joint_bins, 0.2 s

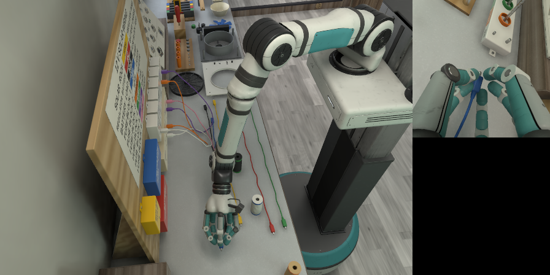R joints -24 71 95 -68 -46 124, 533 391 106, 12 78 -61, 91 -33 -24, 22, tips 0 -19 147, 18 -6 147, 11 15 147, -10 17 147, -18 -8 147. Torso joints 922. Base. Camera 561 767 1059, -1 -65 -76, -100 8 -5

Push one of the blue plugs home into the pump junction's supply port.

132 115 145 140 128 122 30 128 128 128 128 128 128 128 128 128 128 128 128 128 129 128 128 128 128 128
